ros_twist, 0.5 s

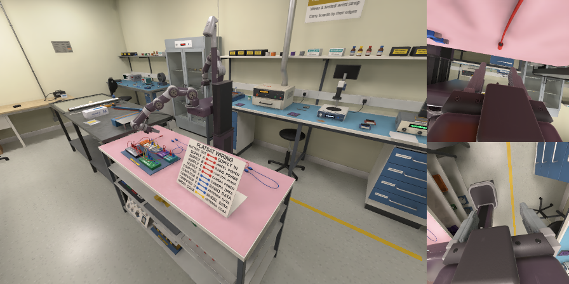R 310 -273 311, 0 0 -100, 0 -100 0, 94. L 318 446 76, -4 -83 -56, 100 -5 0, 51. Base. Camera -1117 1275 773, 58 -67 -47, -77 -64 -3

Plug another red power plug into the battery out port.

right_twist: {linear: {x: 0.000, y: 0.000, z: 0.000}, angular: {x: 0.00, y: 0.00, z: 0.00}}
right_gripper: {position: 0.094}
left_twist: {linear: {x: -0.002, y: -0.005, z: -0.014}, angular: {x: 0.00, y: 0.00, z: -0.01}}
left_gripper: {position: 0.051}
cmd_vel: {linear: {x: 0.000, y: 0.000}, angular: {z: 0.000}}
